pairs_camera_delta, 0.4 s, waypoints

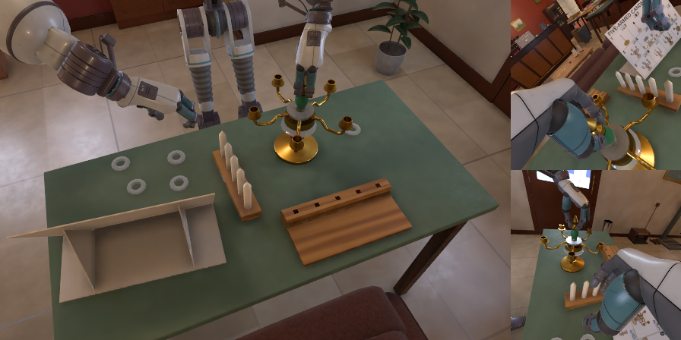R -209 -135 967, 7 32 94, 98 15 -12, 53, tips 22 21 153, 34 94 155, 9 95 155. L 134 -228 1052, 1 62 79, 11 -78 61, 15, tips 23 -37 153, 35 -75 155, 7 -70 154. Base. Camera 941, 0 -62 -79

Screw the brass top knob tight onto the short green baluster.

R: position x=+0 y=+0 z=+0 grip=+1 thumb thumb_x=+0 thumb_y=-1 thumb_z=+0 middle middle_x=+0 middle_y=+1 middle_z=+0 | L: position x=+1 y=-1 z=+0 rotation rx=+0.3 ry=+16.9 rz=+22.3 grip=-14 thumb thumb_x=+0 thumb_y=-30 thumb_z=-11 index index_x=-4 index_y=+18 index_z=-7 middle middle_x=+0 middle_y=+13 middle_z=-7 | base forward=+0 left=+0 turn_left=+0.0
